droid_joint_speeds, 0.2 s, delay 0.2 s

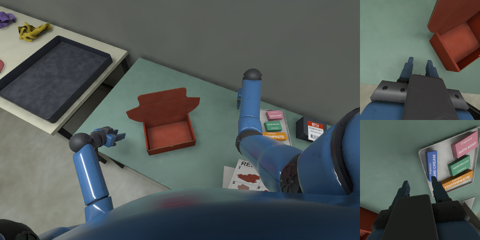R joints 25 26 69 -11 -94 0, 525 -468 118, -8 -17 -98, -43 -88 19, 59. L joints 14 -5 104 30 -78 -52, 496 205 130, 45 -39 -80, -63 -78 4, 35. Torso joints 775. Base. Head -12 61. Camera 94 -13 903, 47 -10 -88, -21 -98 0

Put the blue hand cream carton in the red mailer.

[0.28, 0.11, -0.33, 0.24, 0.19, -0.24, 0.38, 0.02, 0.00, -0.01, 0.01, 0.00, -0.02, 0.62, 0.000, 0.000, 0.000, 0.00, 0.00, 0.00]
